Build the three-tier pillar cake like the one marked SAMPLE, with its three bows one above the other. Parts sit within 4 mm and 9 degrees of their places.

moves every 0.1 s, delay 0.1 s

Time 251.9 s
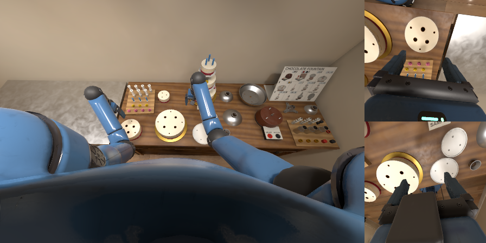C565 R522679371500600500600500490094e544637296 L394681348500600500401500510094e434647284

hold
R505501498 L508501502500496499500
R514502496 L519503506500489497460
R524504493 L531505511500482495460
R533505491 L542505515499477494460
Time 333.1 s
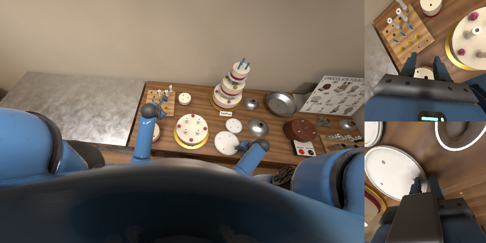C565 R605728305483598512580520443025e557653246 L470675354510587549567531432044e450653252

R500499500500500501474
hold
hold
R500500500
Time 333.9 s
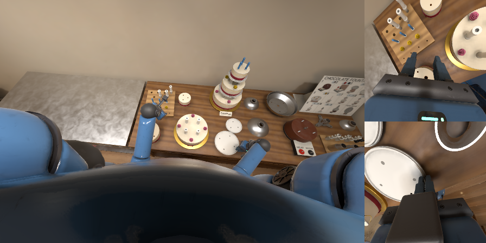C565 R605728305483598512580521443007e558653246 L470675354510587549567531432044e450653252

hold
hold
R499500500
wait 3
R499489501
R497477501500501500500
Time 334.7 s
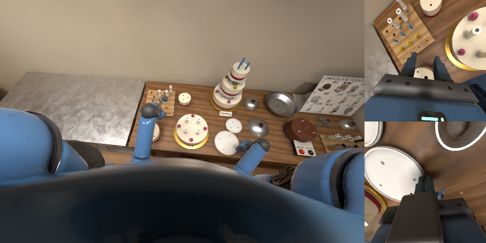C565 R605726305483598512580521443007e557653245 L470675354510587549567531432044e450653252

R491467503500502500500
R485461506500502500500
R482457508500502500500
R480456509501503501500
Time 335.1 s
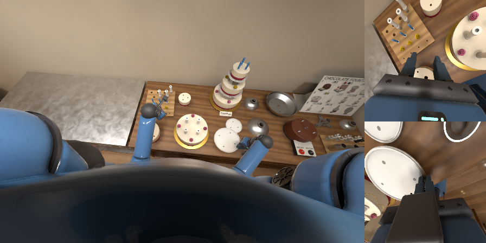C565 R600710307485598512578520441007e554653242 L470675354510587549567531432044e450653252

R480457509501503501500
R480458509500503501500
R476461511500503501500
R471466513500504501500
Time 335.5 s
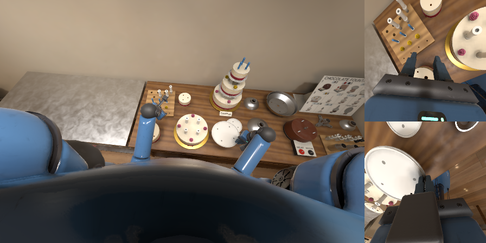C565 R590692311485598513575520437007e554652240 L470675354509587549567531432044e450653252

R466475515500505501500
R462484517500505501500
R459492518501506501500
R458498518501506501500
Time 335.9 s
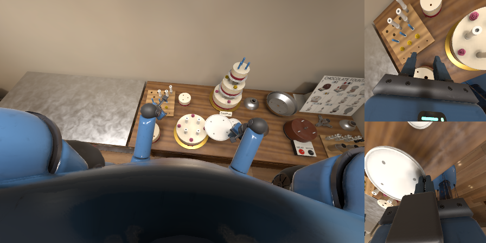C565 R574684318486598514569520431007e556652239 L470675354509587549567531432044e450653252

R458500518501506501500
R458500519501506501500
R458500519501506501500
R458500519501506501500
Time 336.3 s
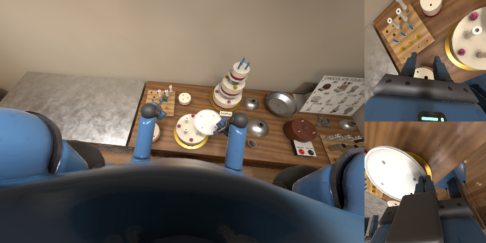C565 R557684325488598515564520425007e557653240 L470675354509587549567531432044e450653252

R459500519500506501500
R460500518500505501500
R467500515501504501500
R476500511501503501500
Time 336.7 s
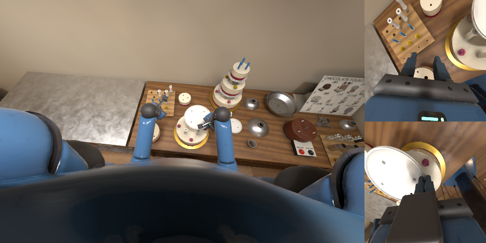C565 R539684333489598516556520420007e558653249 L470675354509587549567531432044e450653252

R487500506
hold
hold
hold
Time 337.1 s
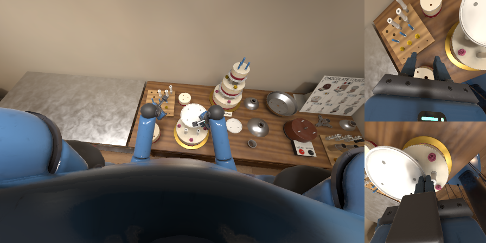C565 R535684335488598517555520419007e557653251 L470675354510587549567531432044e450653252

hold
R500499500
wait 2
R498502489501501501500
R496504478500501501500
R495505471
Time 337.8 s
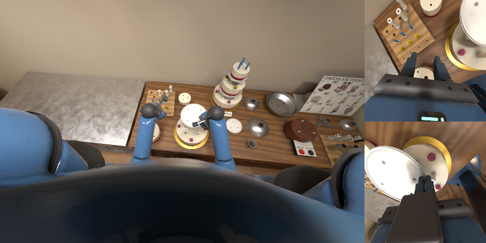C565 R535684333488598517555521419007e558653248 L470676354510587549567531432044e450653252

R494506471
R496510479500501501500
R498513489
R499513496
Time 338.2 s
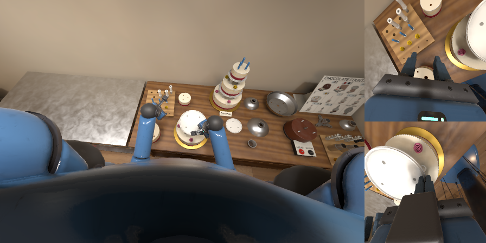C565 R533688321488598517554521418007e561652237 L470675354510586549567531432044e450653252

R500509500
R500504500
hold
hold
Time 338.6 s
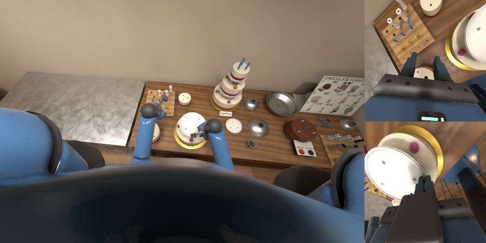C565 R533692321487598516554521418007e561652236 L470675354510587549567531432044e450653252

hold
R500500500500500500519
hold
hold
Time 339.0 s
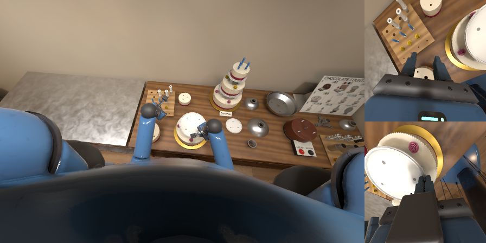C565 R533692321488598516554520418007e561652236 L470675354510587549567531432044e450653252

hold
hold
hold
R500498500
R499489499500499500500
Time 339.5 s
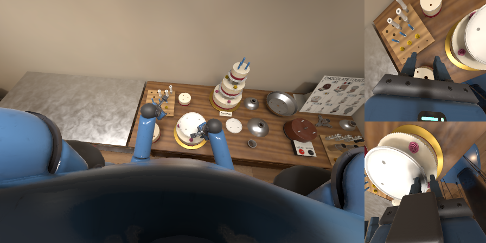C565 R533692321488598517554521418026e561652236 L470675354510587549567531432044e450653252

R497479497500495499540
R490479489501485497540
R483485481501475495540
R480493477501469494540
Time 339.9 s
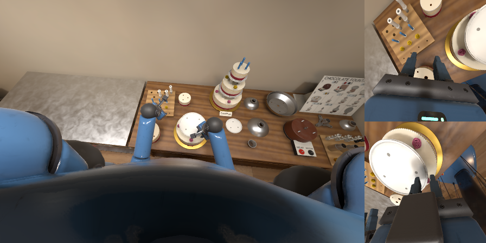C565 R531685318488598516563520425026e561652237 L470675354510587549567531432044e450653252

R479499477501468494540
R479504477501468494540
R479509477501468495537
R479517477501468496500
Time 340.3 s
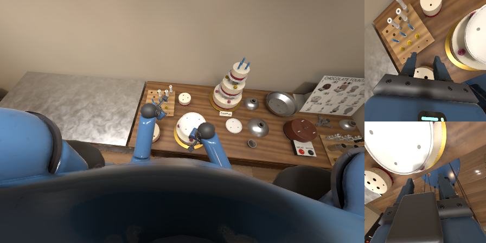C565 R520685307491599512594513468078e566652235 L470675354510587549567531432044e450653252

R479524477500469496500
R480530478500470496500
R482533480500473497500
R488530486500481498500
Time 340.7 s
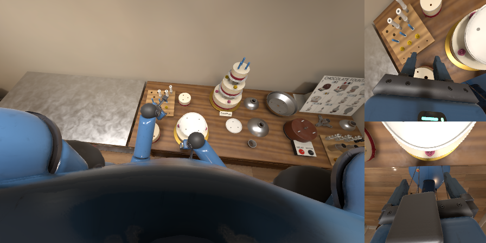C565 R512696297493599509599506515094e570651234 L470675354510587549567531432044e450653252

R494523492500489499500
R497512497
R499503499
hold
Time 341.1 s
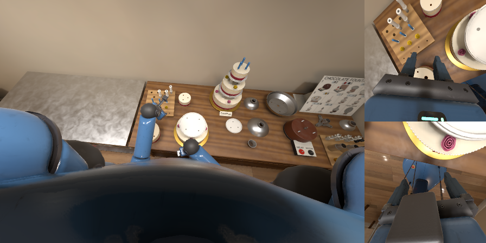C565 R509704294493599508596504529094e571651234 L470675354510587549567531432044e450653252

R500500500
R500499500 L500499500
R500495500e500495500 L500495500e500495500
R500487500e500487500 L500487500e500487500
R500479500e500481500 L500479500e500481501
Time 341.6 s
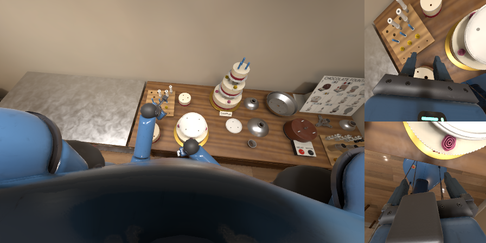C565 R509704294493599508596505529094e571651234 L470675354510587549567531432044e450653252

R500475500e500479500 L500475500e500479502
R500475500e500479500 L500475500e500479502
R500478500e500479500 L500478500e500479501
R500483500e500479500 L500483500e500479499
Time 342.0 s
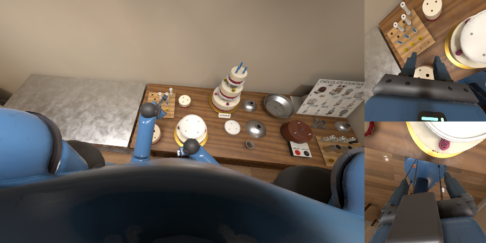C565 R509703294493599508596505529094e571651234 L470674354510587549567531432044e450653253

R500491500e500484500 L500491500e499484497
hold
hold
hold
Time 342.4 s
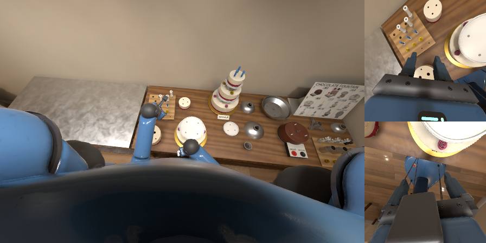C565 R509705294493599508596505529094e571651234 L470676354510587549567531432044e450653252

hold
hold
B500505500
B500515500
B500528501
